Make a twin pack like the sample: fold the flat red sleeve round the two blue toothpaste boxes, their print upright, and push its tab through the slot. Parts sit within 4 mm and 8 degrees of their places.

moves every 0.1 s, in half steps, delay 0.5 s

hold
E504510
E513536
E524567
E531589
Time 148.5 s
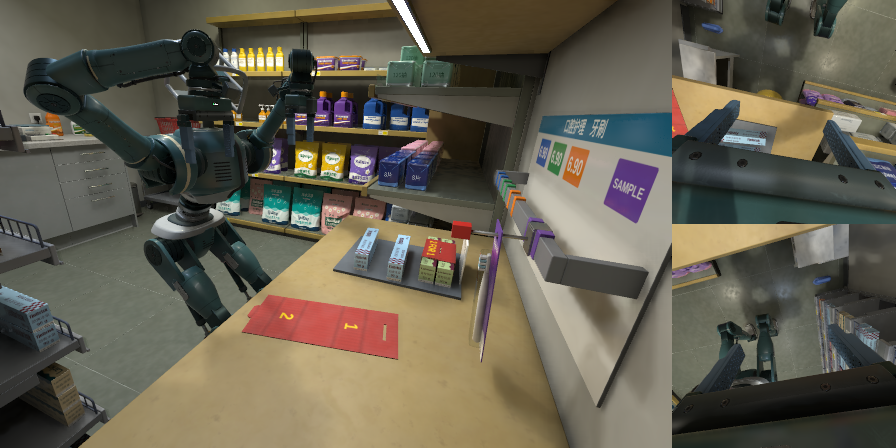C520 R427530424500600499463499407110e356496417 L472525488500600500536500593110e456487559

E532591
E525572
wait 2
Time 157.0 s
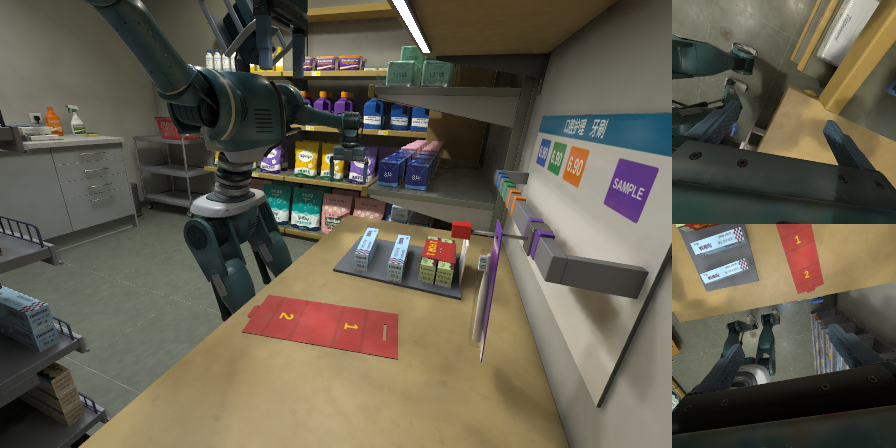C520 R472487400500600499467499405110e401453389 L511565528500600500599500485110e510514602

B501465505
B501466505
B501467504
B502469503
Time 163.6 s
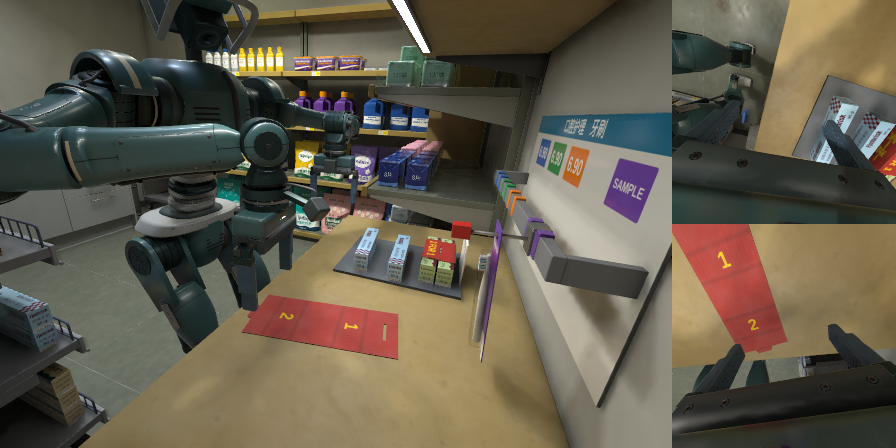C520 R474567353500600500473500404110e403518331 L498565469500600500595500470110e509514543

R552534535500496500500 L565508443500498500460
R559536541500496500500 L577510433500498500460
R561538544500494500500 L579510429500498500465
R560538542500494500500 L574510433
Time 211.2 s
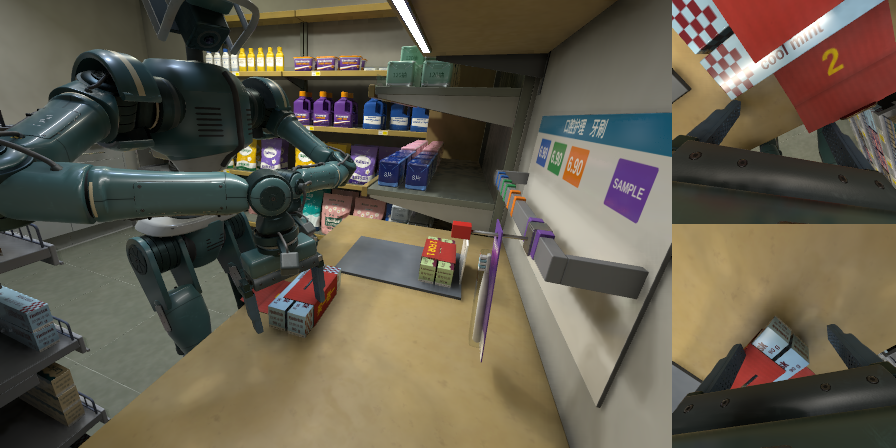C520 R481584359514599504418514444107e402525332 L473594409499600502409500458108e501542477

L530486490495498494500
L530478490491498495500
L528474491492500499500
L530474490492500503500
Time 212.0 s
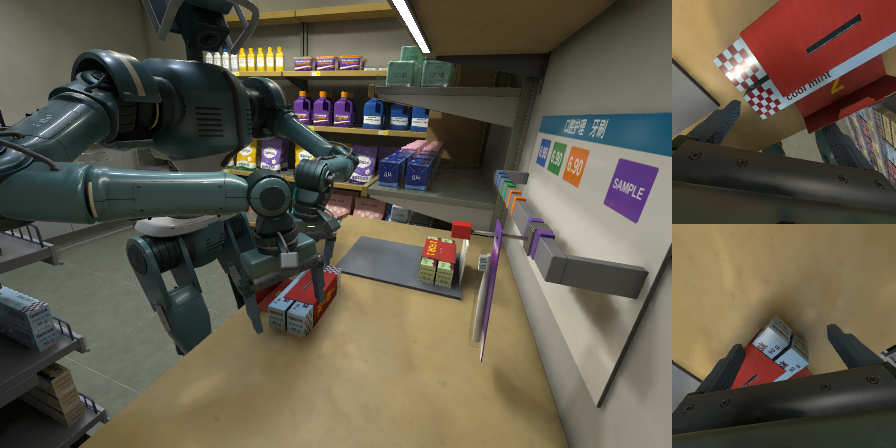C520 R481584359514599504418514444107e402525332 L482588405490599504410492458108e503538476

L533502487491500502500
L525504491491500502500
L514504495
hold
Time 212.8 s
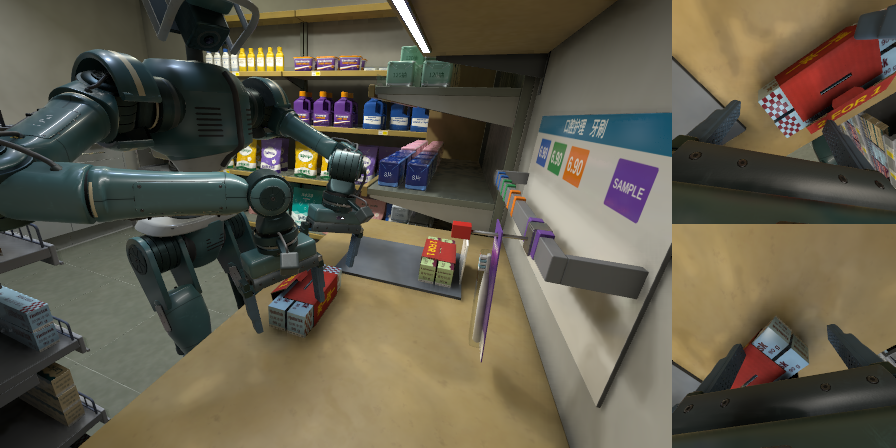C520 R481584359514599504418514444107e402525332 L495583400484598492410482460108e506535479

L506506498
L503506498
L503508498
L503510498
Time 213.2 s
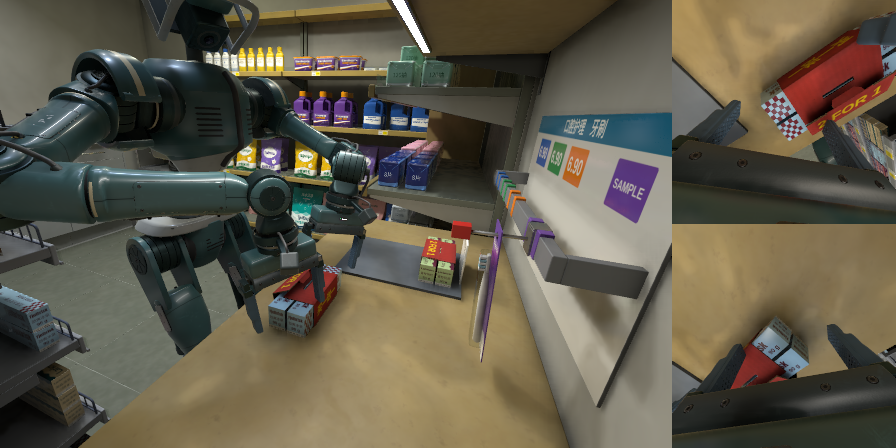C520 R481584359514599504418514444107e402525332 L497584399483598492410481460108e506535478

L502512499
L502512499
L502512499
L502512499
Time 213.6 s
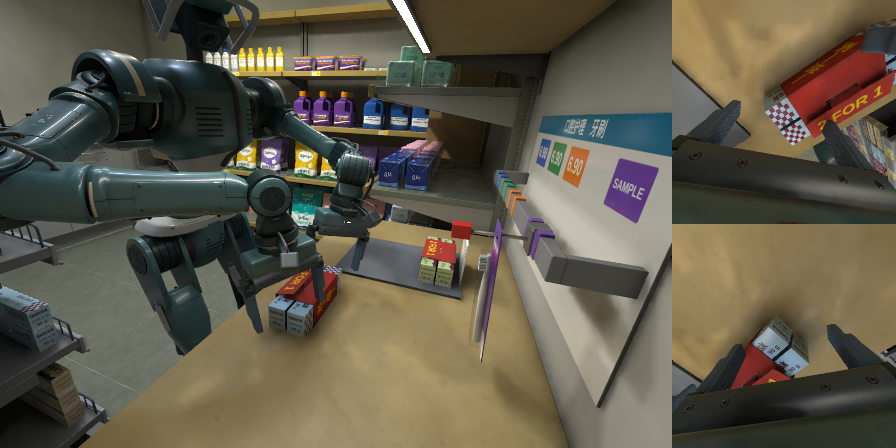C520 R481584359514599504418514444107e402525332 L498585399483598493410481460108e505535478

hold
hold
R494490499 L500484500
R494466495 L496460501
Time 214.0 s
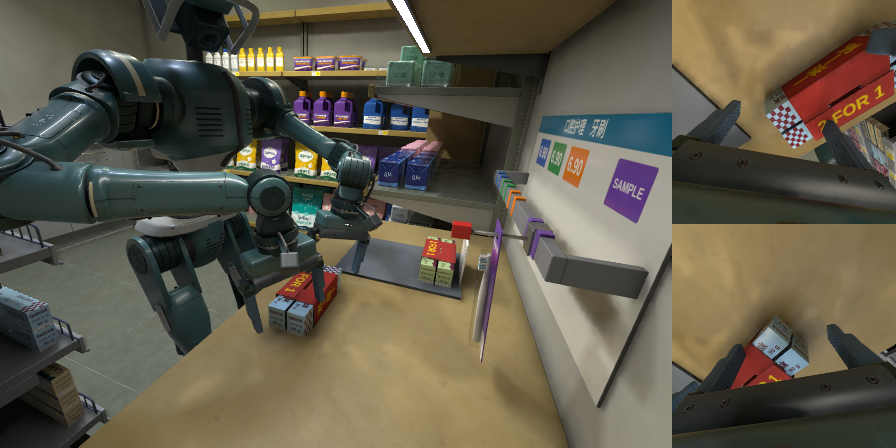C520 R481584359514599504418514444107e403525332 L498586399482598492410481460108e505535478

R492444483 L478440504
R482436471 L457436510
R473442455 L443442514
R471452449 L435454514
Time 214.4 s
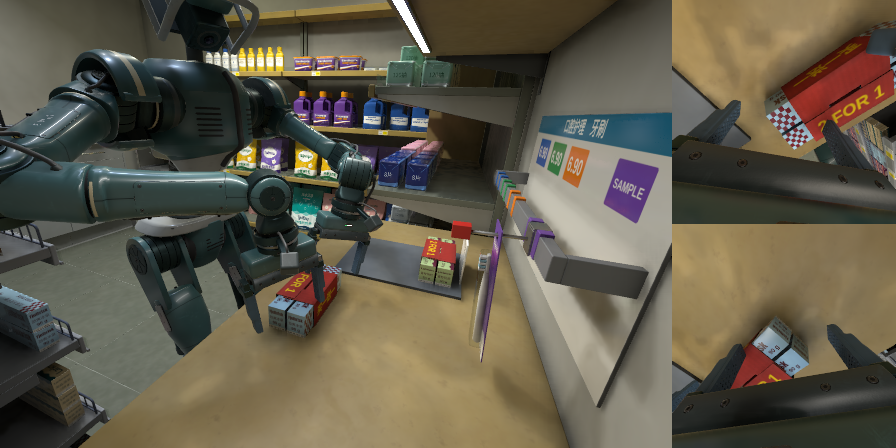C520 R480584359512599504418512444107e402525332 L498585399482598493411481460108e505535478

R474464457 L444464513
R483474468 L459474509501502502500
R492488483 L481488505
L494498502
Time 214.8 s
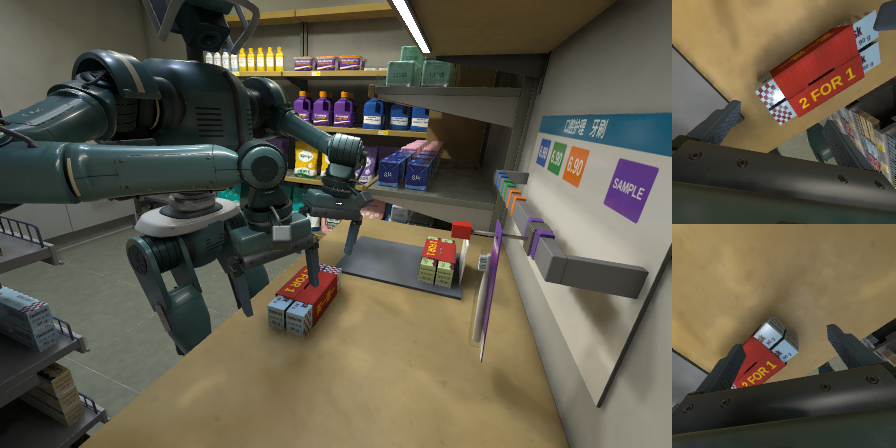C520 R477572354511599503418511444107e400521331 L492573400483598492410482460108e507532478

R500500500
hold
hold
hold
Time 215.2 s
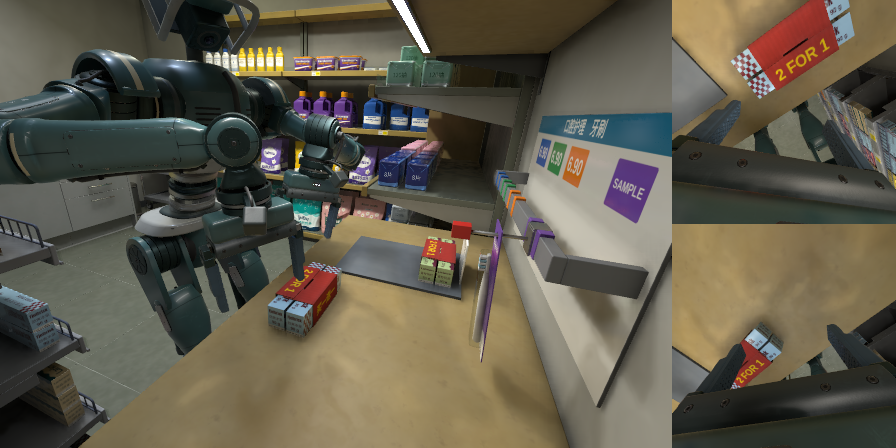C520 R472565346511599503418511444107e393516329 L481566403483598493410482460108e507531477

hold
hold
R498500501
hold
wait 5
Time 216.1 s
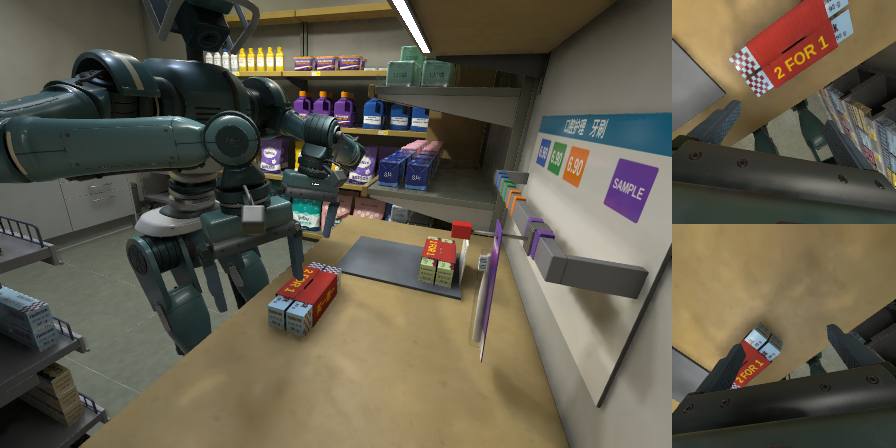C520 R472565346511599503418511444107e393516329 L481566403483598493410481460108e507531477

hold
hold
hold
hold
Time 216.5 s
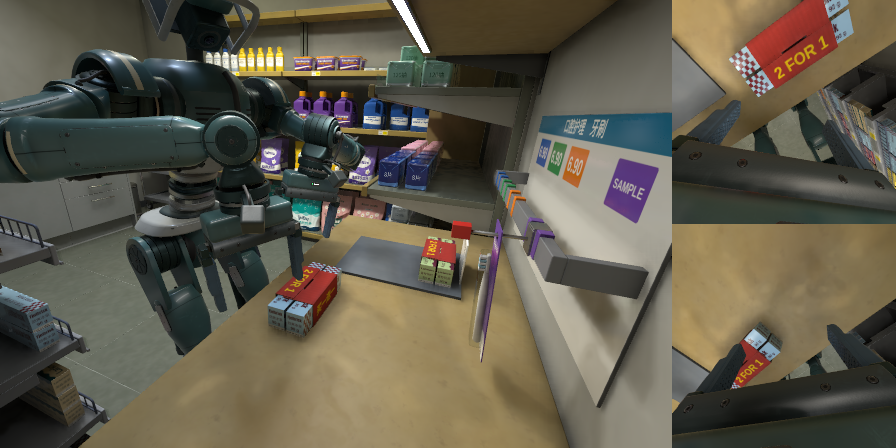C520 R472565346511599503418511444107e393516329 L481566403483598493410481460108e507531477

hold
hold
hold
hold
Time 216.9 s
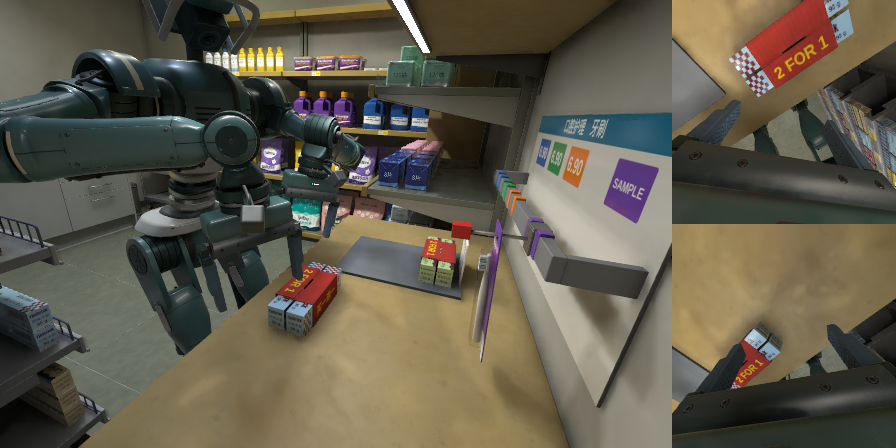C520 R472565346511599503418511444107e393516329 L481566403483598493410481460108e507531477

done
